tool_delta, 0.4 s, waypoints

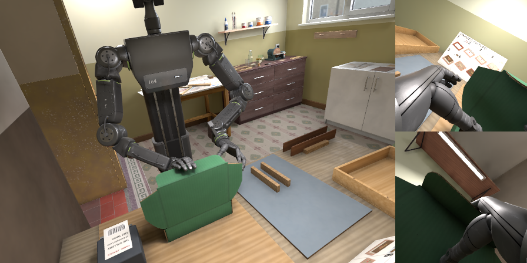R -63 400 508, 39 15 -91, 6 -99 -13, 81, tips 13 -10 103, 18 89 104, 3 90 105, -11 90 102, -24 88 85. L 53 444 627, -35 35 -87, -93 0 38, 81, tips 12 10 103, 18 -88 105, 3 -90 105, -11 -90 102, -24 -87 86. Base. Camera 1442, -6 43 90, 99 13 0

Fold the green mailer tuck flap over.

R500522499507500500500t500501500i500500500m500500500r500500500l500499501 L500500500t500499500i500499500m500500500r500500500l500499500 B500500500
